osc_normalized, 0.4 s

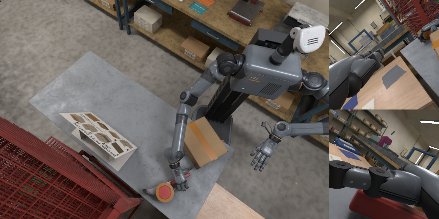R 679 -261 15, 37 36 -86, 77 40 49, 57, tips 118 -11 50, 25 62 110, 6 64 115, -14 61 111. L 433 109 170, 33 -12 -94, -88 33 -35, 28, tips 58 -103 74, 33 -143 97, 6 -153 102, -22 -141 101. Base. Camera 803 -440 1299, -42 -4 -91, -23 97 7

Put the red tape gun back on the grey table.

[0.028, -0.014, 0.166, 0.000, 0.000, 0.000, -0.44, 0.000, 0.000, 0.000, -0.001, 0.027, 0.025, 0.000, 0.106, 0.027, -0.007, 0.102, 0.024, 0.000, 0.000, 0.000, 0.000, 0.000, 0.000, 0.42, 0.000, 0.000, 0.000, 0.000, 0.000, 0.000, 0.000, 0.000, 0.000, 0.000, 0.000, 0.000, 0.000, 0.000, 0.000]
